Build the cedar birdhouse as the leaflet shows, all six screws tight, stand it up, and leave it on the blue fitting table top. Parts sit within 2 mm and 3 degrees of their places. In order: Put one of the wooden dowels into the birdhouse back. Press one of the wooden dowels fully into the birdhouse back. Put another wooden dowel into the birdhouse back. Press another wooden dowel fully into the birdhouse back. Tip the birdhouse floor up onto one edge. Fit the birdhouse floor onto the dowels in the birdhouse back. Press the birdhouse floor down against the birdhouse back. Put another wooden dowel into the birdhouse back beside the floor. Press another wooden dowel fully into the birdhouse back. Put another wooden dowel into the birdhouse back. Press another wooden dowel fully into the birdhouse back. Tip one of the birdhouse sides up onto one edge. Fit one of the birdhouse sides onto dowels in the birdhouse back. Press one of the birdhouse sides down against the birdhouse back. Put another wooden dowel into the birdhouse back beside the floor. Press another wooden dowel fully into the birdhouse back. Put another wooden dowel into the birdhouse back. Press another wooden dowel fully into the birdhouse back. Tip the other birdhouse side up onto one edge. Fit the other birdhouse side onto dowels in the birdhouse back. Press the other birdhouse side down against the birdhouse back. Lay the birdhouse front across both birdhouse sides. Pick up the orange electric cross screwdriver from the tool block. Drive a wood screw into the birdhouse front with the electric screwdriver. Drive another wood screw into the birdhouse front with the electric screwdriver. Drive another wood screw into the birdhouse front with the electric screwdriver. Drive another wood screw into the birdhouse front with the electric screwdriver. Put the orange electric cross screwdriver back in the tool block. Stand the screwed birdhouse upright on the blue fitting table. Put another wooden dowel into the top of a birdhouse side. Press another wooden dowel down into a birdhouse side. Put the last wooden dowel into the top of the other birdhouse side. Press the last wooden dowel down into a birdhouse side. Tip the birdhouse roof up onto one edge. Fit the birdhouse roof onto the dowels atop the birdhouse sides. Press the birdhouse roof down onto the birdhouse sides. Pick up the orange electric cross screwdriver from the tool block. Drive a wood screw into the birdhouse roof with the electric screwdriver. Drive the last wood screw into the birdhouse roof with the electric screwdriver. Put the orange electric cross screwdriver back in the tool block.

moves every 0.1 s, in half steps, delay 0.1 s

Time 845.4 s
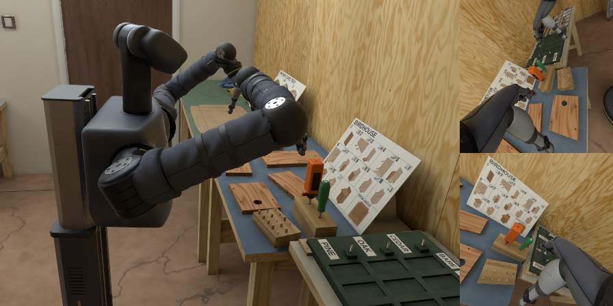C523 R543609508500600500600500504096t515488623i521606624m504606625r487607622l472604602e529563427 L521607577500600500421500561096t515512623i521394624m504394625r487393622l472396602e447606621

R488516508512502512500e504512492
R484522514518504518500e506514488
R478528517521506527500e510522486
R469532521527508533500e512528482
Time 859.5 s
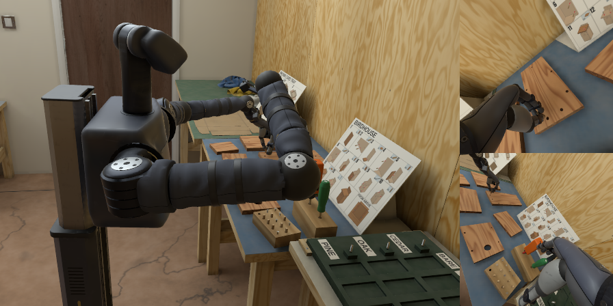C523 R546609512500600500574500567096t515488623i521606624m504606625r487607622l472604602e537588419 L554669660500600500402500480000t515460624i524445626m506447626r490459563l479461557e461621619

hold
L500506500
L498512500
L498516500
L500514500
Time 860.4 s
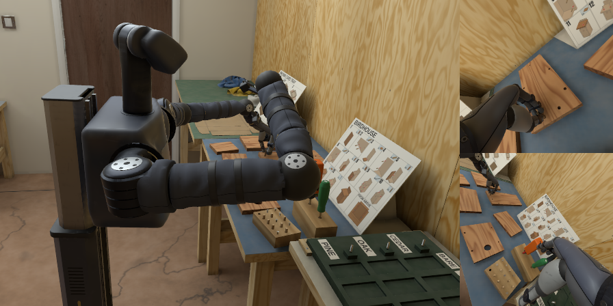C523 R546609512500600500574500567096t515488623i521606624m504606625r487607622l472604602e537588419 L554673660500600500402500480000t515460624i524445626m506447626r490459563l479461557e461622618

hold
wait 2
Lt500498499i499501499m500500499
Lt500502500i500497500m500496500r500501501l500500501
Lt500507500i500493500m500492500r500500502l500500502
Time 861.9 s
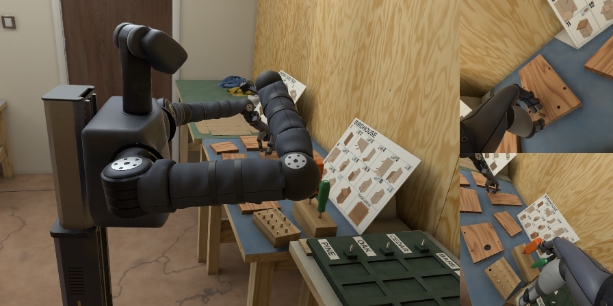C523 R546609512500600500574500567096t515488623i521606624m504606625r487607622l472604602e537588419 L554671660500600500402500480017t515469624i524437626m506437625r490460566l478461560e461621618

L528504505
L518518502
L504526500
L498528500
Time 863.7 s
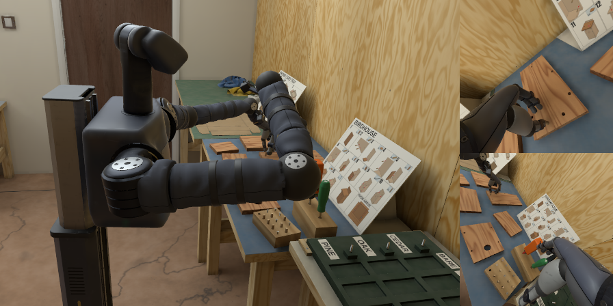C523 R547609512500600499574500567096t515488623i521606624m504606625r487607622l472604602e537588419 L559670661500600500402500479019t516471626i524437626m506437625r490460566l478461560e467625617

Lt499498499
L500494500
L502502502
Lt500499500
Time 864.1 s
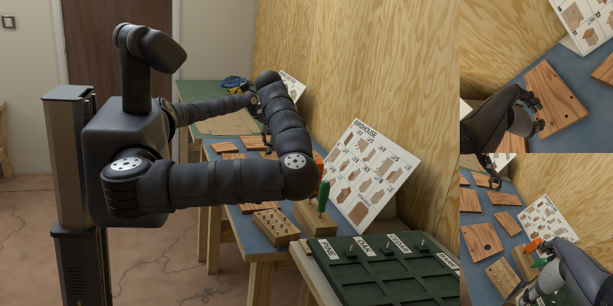C523 R546609512500600500574500567096t515488623i521606624m504606625r487607622l472604602e537588419 L558665661500600500402500479018t515470625i524437626m506437625r490460566l478461560e466622617

hold
hold
L498496498
hold
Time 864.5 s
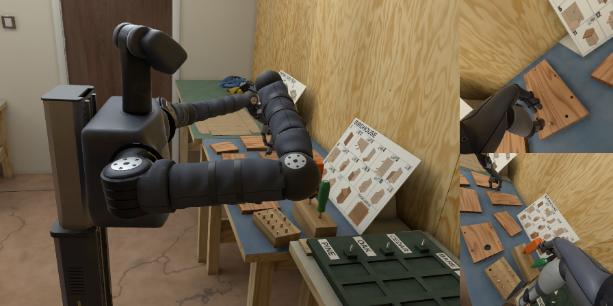C523 R546609512500600500574500567096t515488623i521606624m504606625r487607622l472604602e537588419 L558665661500600500402500479017t515469625i524437626m506437625r490460566l478461560e466622617

hold
hold
L497500474500508500500t500501500i500499500m500499500
L493500448500516500500
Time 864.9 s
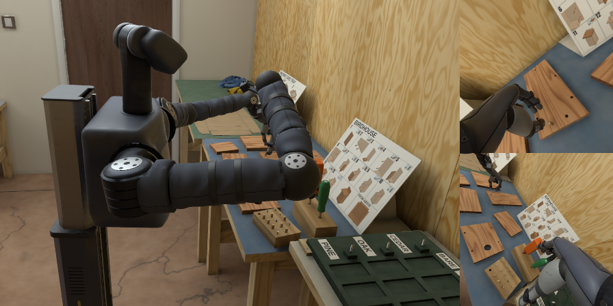C523 R546609512500600500574500567096t515488623i521606624m504606625r487607622l472604602e537588419 L558664660500600500402500479017t515469625i524437626m506437625r490460566l478461560e466622618

L488500422500524500500
L486498404500532500500e454458515
L485498392500536500500e456448513
L485500388498536500500
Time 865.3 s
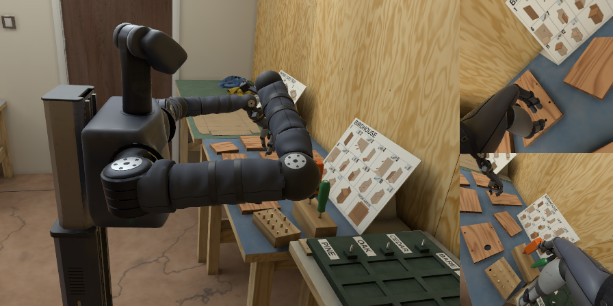C523 R546609512500600500574500567096t515488623i521606624m504606625r487607622l472604602e537588419 L556664643500600501400500499019t515470625i524436626m506436625r490460566l478461560e457617620

L485502386498536500500e476482503
L485500388498536500500e484510500
L485500390498536500500
L485500390500536500500
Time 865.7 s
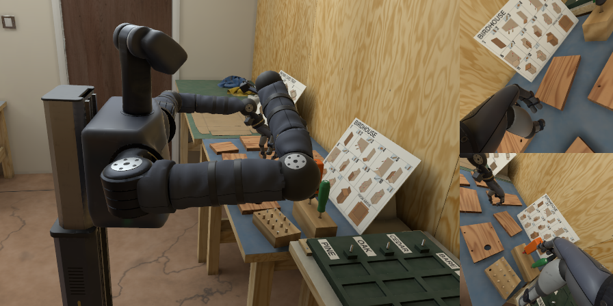C523 R546609512500600500574500567096t515488623i521606624m504606625r487607622l472604602e537588419 L553665619500600500403500525019t515470625i524436626m506436625r490460566l478461560e451612621

L483500390500536500500
L485500390498536500500
L485500390498534502500
L485500392498534500500
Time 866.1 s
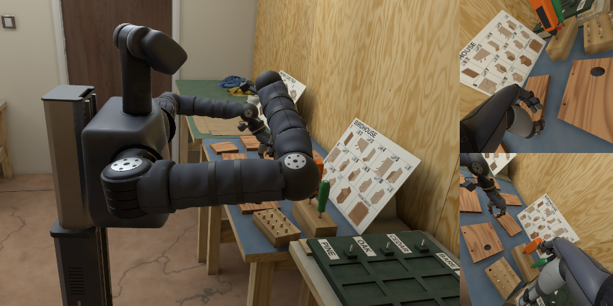C523 R546609512500600500574500567096t515488623i521606624m504606625r487607622l472604602e537588419 L549665595500600500413500549019t515470625i524436626m506436625r490460566l478461560e451613621

L485500392498536500500
L485500390498536500500
L487500390500536500500
L485500390500534500500
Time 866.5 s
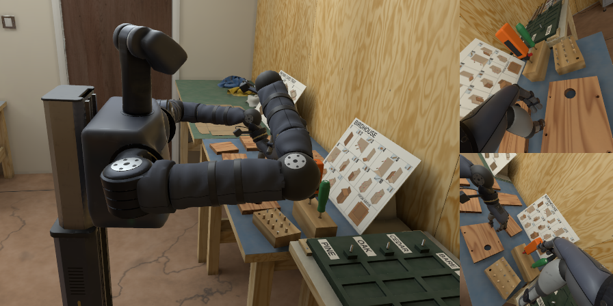C523 R546609512500600500574500567096t515488623i521606624m504606625r487607622l472604602e537588419 L546665572500600500428500570019t515470625i524436626m506436625r490460566l478461560e456620619

L485500390498534500500
L485500390498536500500
L485500390500536500500
L487500390500534500500
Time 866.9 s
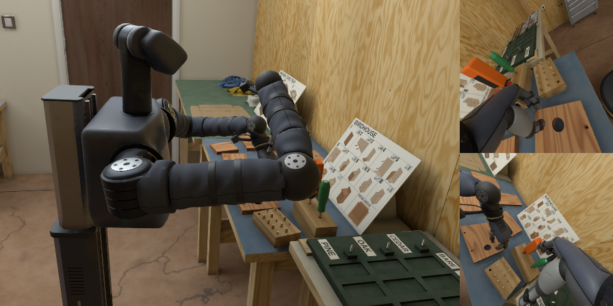C523 R546609512500600500574500567096t515488623i521606624m504606625r487607622l472604602e537588419 L543665548500600500449500586019t515470625i524436626m506436625r490460566l478461560e467633614

L487500390500534502500
L484500396500534502500
L488500414498528500500
L489500436498520500500
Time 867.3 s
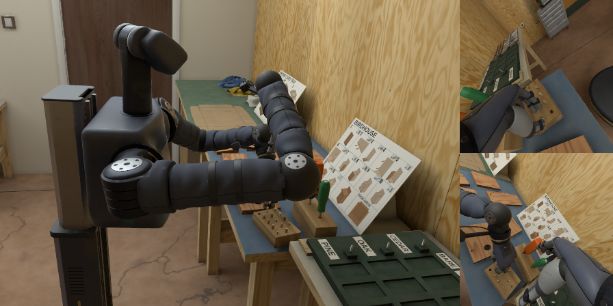C523 R546609512500600500574500567096t515488623i521606624m504606625r487607622l472604602e537588419 L540665526500600501472499596019t515470625i524436626m506436625r490460566l478461560e482644603

L495500466498512500500
L498500488
L500500500500500500500
hold
hold
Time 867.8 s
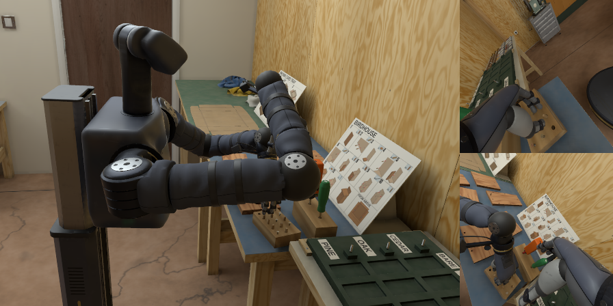C523 R546609512500600500574500567096t515488623i521606624m504606625r487607622l472604602e537588419 L539665519500600500479500598019t515470625i524436626m506436625r490460566l478461560e488646598

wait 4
L500502500
hold
hold
hold
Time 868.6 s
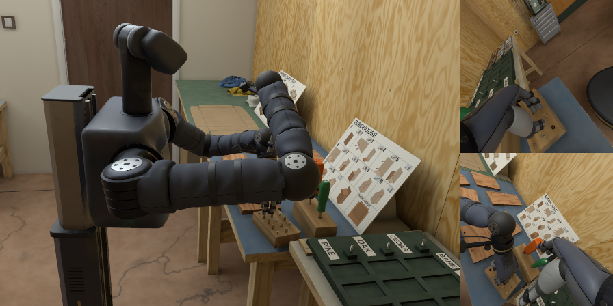C523 R546609512500600500574500567096t515488623i521606624m504606625r487607622l472604602e537588419 L539665519500600500479500598019t515470625i524436626m506436625r490460566l478461560e488647598

L500506500
L498514498
L498520498
L498522498
L498522498
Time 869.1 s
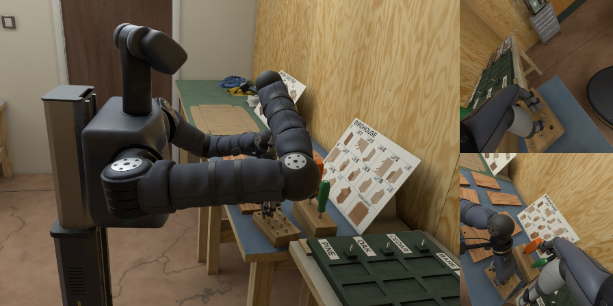C523 R546609512500600500574500567096t515488623i521606624m504606625r487607622l472604602e537588419 L539668519500600500479500598019t515470625i524436626m506436625r490460566l478461560e487647598

L500518498
L500510500498500498500
hold
hold
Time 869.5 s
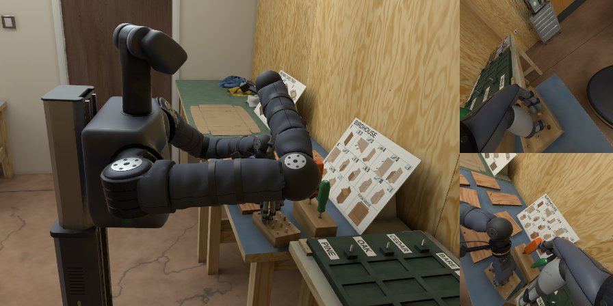C523 R546609512500600500574500567096t515488623i521606624m504606625r487607622l472604602e537588419 L539671519501600499479501598018t515470625i524436626m506437625r490460566l478461560e485649598

L498502498t500495500i500505500m500503501
Lt500494500i500506500m500504501
Li500506500m500504501
Lt500494500i500506500m500506500
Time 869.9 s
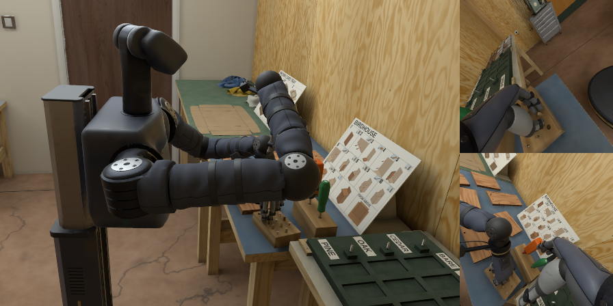C523 R546609512500600500574500567096t515488623i521606624m504606625r487607622l472604602e537588419 L539671519501600499479501598013t515467625i524440626m506439626r490460566l478461560e485649598

Lt500494500i500506500m500506500
Lt501493499i500507499m500506499
Lt501492499m500505499
L500496500t501494498i499503499m500502499r500500499l501500499
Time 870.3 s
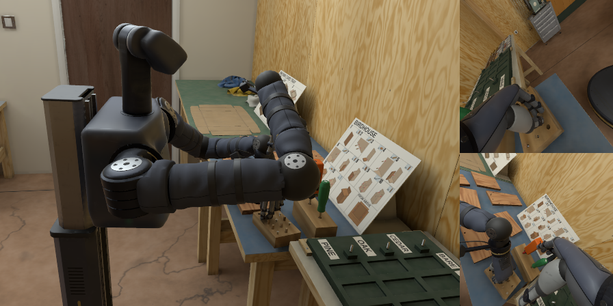C523 R546609512500600500574500567096t515488623i521606624m504606625r487607622l472604602e537588419 L539671519501600499479501598002t514463625i524447626m506446626r490460566l478461560e485649598

L500488500r500500498l501500498
L500478500
L500470502r500500498
L502468512500496500500l500499499
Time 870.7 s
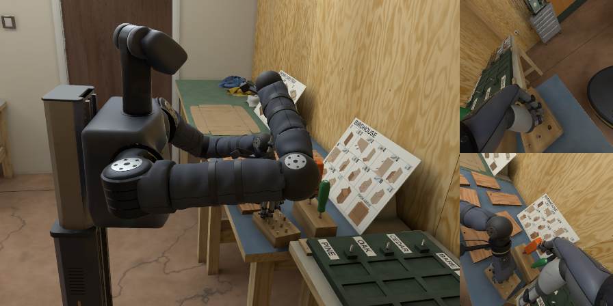C523 R546609512500600500574500567096t515488623i521606624m504606625r487607622l472604602e537588419 L539669519500600499479501598000t515460624i524447626m506447625r490460564l479461558e486648598

L503472528500490500500
R500500500 L507484552500482500500
L510494570500476502500
L512500582500472502500
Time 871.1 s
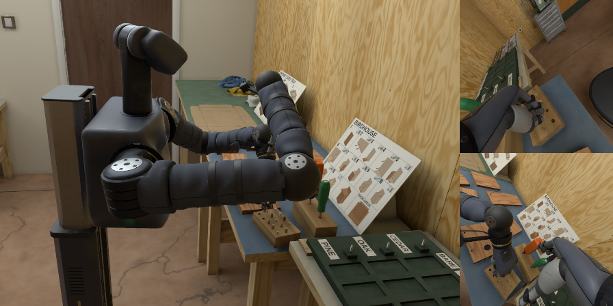C523 R546609512500600500574500567096t515488623i521606624m504606625r487607622l472604602e537588419 L540663525501600499472501596000t515460624i524447626m506447625r490460563l479460557e484644602

L512504588500470500500
L512506588500470500500
L512504588502468500500
L512504588502468500500
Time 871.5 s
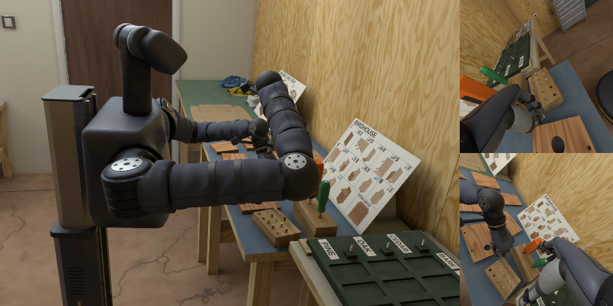C523 R546609512500600500574500567096t515488623i521606624m504606625r487607622l472604602e537588419 L542664543500600499452501588000t515460624i524447626m506447625r490460563l479460557e471637611

L512504588500470500500
L514504586500470500500
L514504586500470500500e458456519
L512506588502470500500
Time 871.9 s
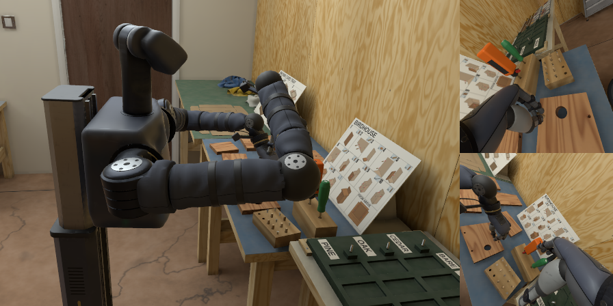C523 R546609512500600500574500567096t515488623i521606624m504606625r487607622l472604602e537588419 L545665562500600499433501574000t515460624i524447626m506447625r490460563l479460557e461626617

L512506588502470500500
L512504588500468500500
L514504586500468500500
L514504586502470500500e480484504
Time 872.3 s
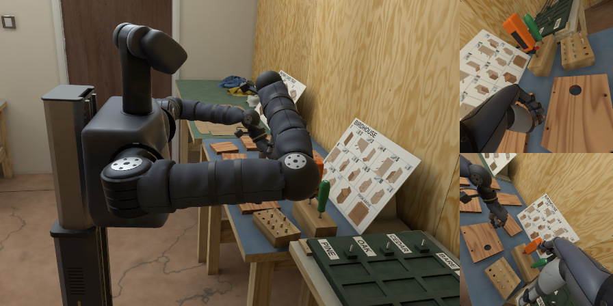C523 R546609512500600500574500567096t515488623i521606624m504606625r487607622l472604602e537588419 L548666581500600499418501557000t515460624i524447626m506447625r490460563l479460557e454615620

L512504586502470500500e482516498
L510506588500468500500e484518498
L512504590500470500500e492510498
L514504588500470500500e498502500
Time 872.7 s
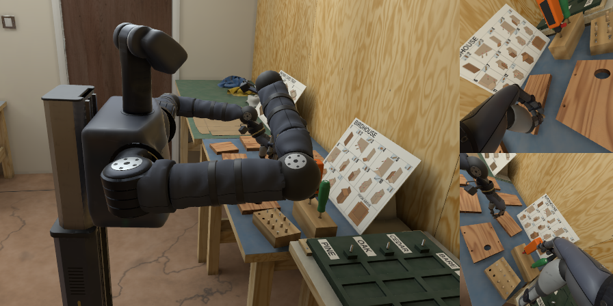C523 R546609512500600500574500567096t515488623i521606624m504606625r487607622l472604602e537588419 L550667600500600499407501537000t515460624i524447626m506447625r490460563l479460557e450615620

L514502588502470500500
L512506588502468500500
L512504588502468500500
L512504586500470500500
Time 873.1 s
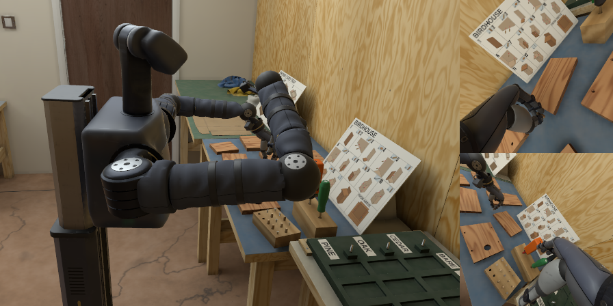C523 R546609512500600500574500567096t515488623i521606624m504606625r487607622l472604602e537588419 L553668619500600499401500515000t515460624i524447626m506447625r490460563l479460557e450614620

L514504586500470500500
L514504588502468500500
L512504584502470500500
L508504568502476500500
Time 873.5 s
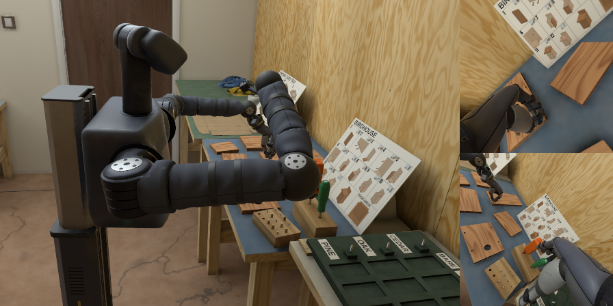C523 R546609512500600500574500567096t515488623i521606624m504606625r487607622l472604602e537588419 L556669638500600499400500493000t515460624i524447626m506447625r490460563l479460557e454616620

L507504548500482500500
L503502526
L502500508502496500500
hold
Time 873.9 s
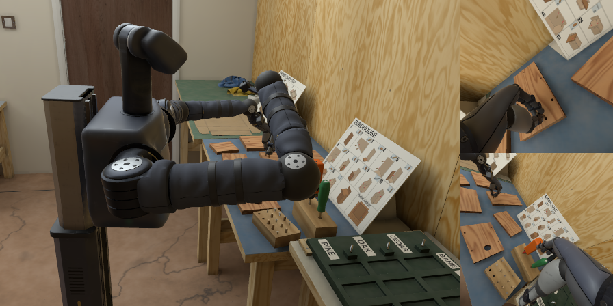C523 R546609512500600500574500567096t515488623i521606624m504606625r487607622l472604602e537588419 L557670649500600498402500479000t515460624i524447626m506447625r490460563l479460557e458620619

hold
hold
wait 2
L500504500
L500510502
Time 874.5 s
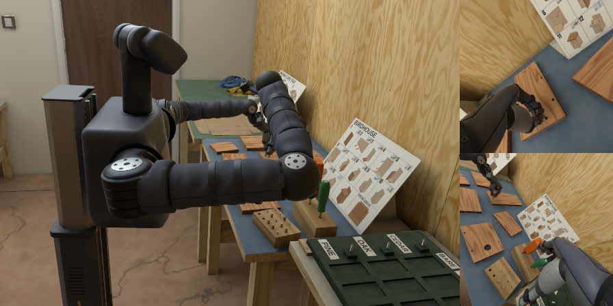C523 R546609512500600500574500567096t515488623i521606624m504606625r487607622l472604602e537588419 L557670649500600500402500479000t515460624i524447626m506447625r490460563l479460557e458620619

L500512502
L500510502
L498510500
L498508498
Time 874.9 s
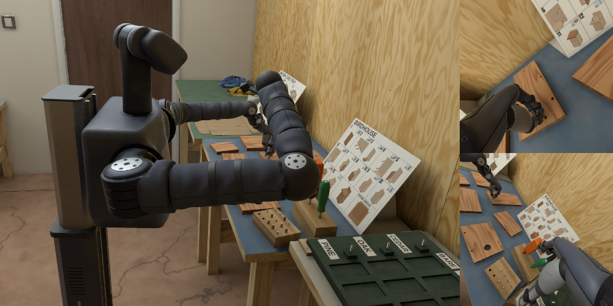C523 R546609512500600500574500567096t515488623i521606624m504606625r487607622l472604602e537588419 L557672649500600500402500479000t515460624i524447626m506447625r490460563l479460557e459622619

L500506498
L500506500
hold
L500502500
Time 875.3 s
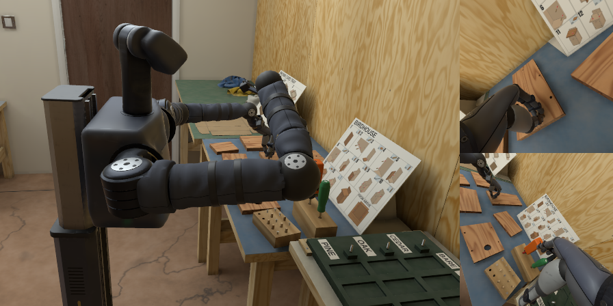C523 R546609512500600500574500567096t515488623i521606624m504606625r487607622l472604602e537588419 L557673649500600500402500479000t515461624i524448626m506448625r490460563l479460557e458622619

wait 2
Lt501498500i500501500m500499500
Lt501502500i500496500m500496500r500500501l500501501
Lt500507500i501491500m500491500r500500502l500500502
Lt500508500i501491500m500490501l500501502
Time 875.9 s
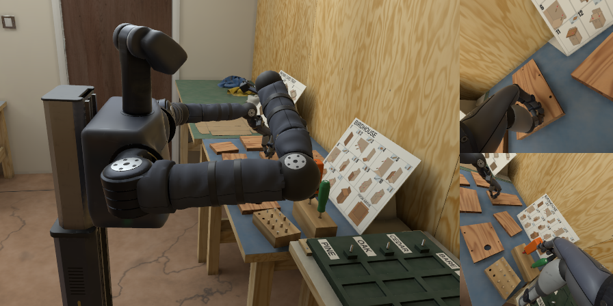C523 R546609512500600500574500567096t515488623i521606624m504606625r487607622l472604602e537588419 L557674649500600500402500479001t515462625i524446626m506446625r490460563l479461557e458622619

Li499492500r500500502
Li499497500
Ll500500501
hold
L500488500
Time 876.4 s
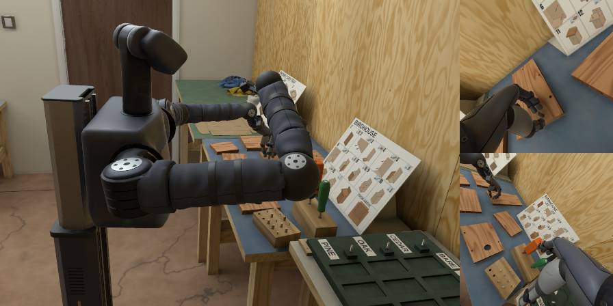C523 R546609512500600500574500567096t515488623i521606624m504606625r487607622l472604602e537588419 L557674649500600500402500479017t515469625i524437626m506437626r490460566l479461559e459622619

L500470500
L508466502
L522480505
L526502505
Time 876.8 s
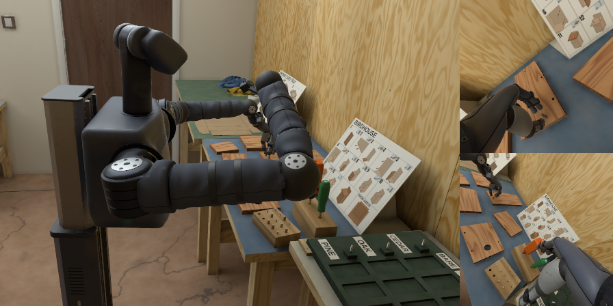C523 R546609512500600500574500567096t515488623i521606624m504606625r487607622l472604602e537588419 L558669649500600500402500479017t515469625i524437626m506437626r490460566l478461560e459621619

L516518502
L504526500
L498528498
L498534500
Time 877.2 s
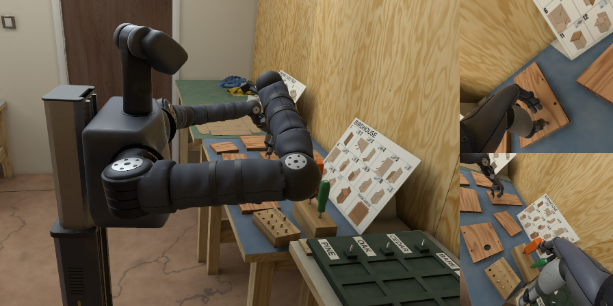C523 R546609512500600500574500567096t515488623i521606624m504606625r487607622l472604602e537588419 L561671650500600500402500479017t515469624i524437626m506437626r490460566l478461560e464625617

L500540500
L502540502
L500538502t501502501
L500536502500502502500
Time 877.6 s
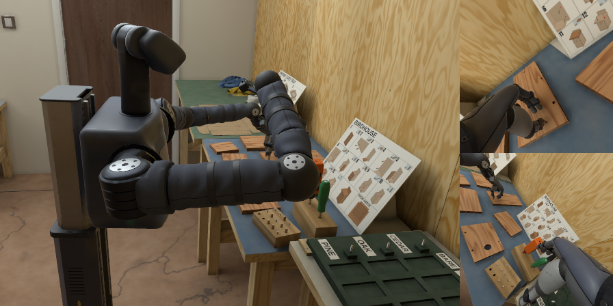C523 R546608511500600500574500567096t515488623i521606624m504606625r487607622l472604602e537588419 L561673650501600500402501479016t514468624i524437626m506437626r490460566l478461560e464626617

Lt501502501
Lt501503501
Lt501503501
hold
L500522500
L500498500t501504502
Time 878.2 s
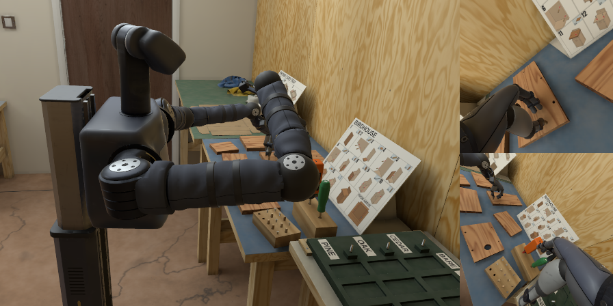C523 R546609511500600500574500567096t515488623i521606624m504606625r487607622l472604602e537588419 L561673650501600501402501479016t515468624i524437626m506437626r490460566l478461560e464626617

L502474500
L502450500
L498448498t500499500
L498470498t500498499
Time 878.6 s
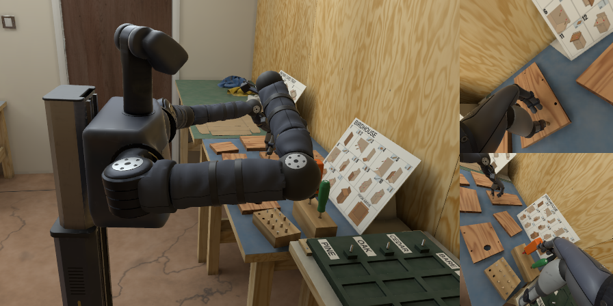C523 R547609512500600499574500567096t515488623i521606624m504606625r487607622l472604602e537588419 L561668650500600500402500480020t516472625i524437626m506437626r490460566l478461560e464624618

hold
Lt499499499
hold
hold
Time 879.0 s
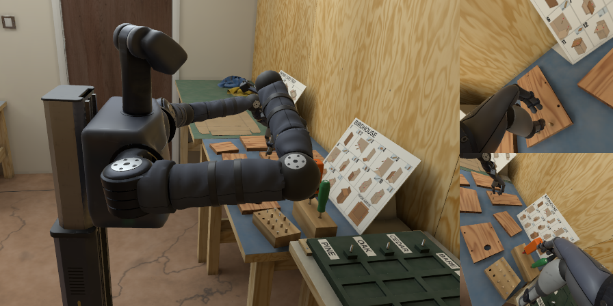C523 R546609512500600500574500567096t515488623i521606624m504606625r487607622l472604602e537588419 L561665650500600500402500479017t516470625i524437626m506437626r490460566l478461560e464623618

L498498498
L498498498
hold
hold
